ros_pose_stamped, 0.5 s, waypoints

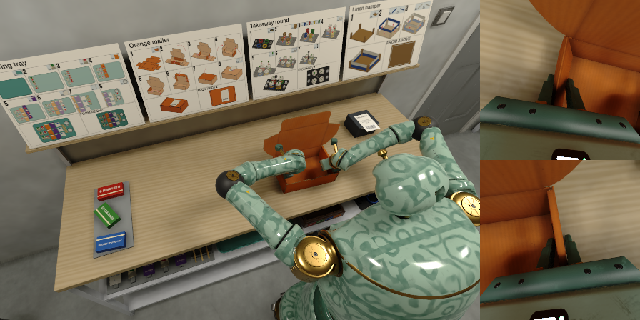R 553 -118 24, 53 -15 -84, -1 -98 17, 21. L 558 118 47, 44 -1 -90, -2 -100 0, 24. Base. Camera -44 478 1007, 59 -17 -79, -28 -96 -1
right_pose: {position: {x: 0.5534, y: -0.1178, z: 0.0241}, orientation: {x: 0.958, y: 0.020, z: 0.273, w: 0.085}}
right_gripper: {position: 0.0211}
left_pose: {position: {x: 0.5578, y: 0.1179, z: 0.0472}, orientation: {x: 0.974, y: -0.009, z: 0.227, w: 0.003}}
left_gripper: {position: 0.0239}
base: {forward: 0.0000, left: 0.0000, turn_left: 0.000}

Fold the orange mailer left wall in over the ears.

right_pose: {position: {x: 0.5551, y: -0.1192, z: 0.0173}, orientation: {x: 0.956, y: 0.020, z: 0.279, w: 0.088}}
right_gripper: {position: 0.0209}
left_pose: {position: {x: 0.5584, y: 0.1283, z: 0.0371}, orientation: {x: 0.958, y: -0.027, z: 0.279, w: -0.062}}
left_gripper: {position: 0.0143}
